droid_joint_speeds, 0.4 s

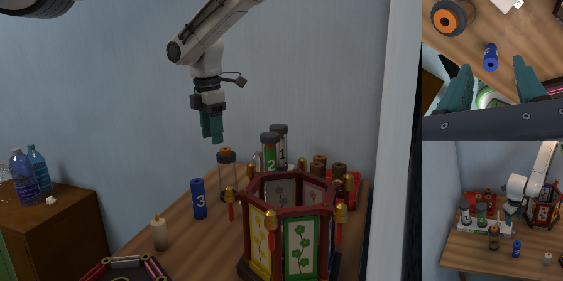R joints -19 100 -123 134 73 -60 -65, 462 360 234, 1 0 -100, 64 -77 0, 54. Torso joints 588. Base. Camera 701 -395 490, -29 90 -32, 96 28 -9

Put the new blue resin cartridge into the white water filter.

[-0.17, -0.37, -0.29, 0.00, -0.52, -0.09, 0.40, 0.43, 0.000, 0.000, 0.000, 0.000]
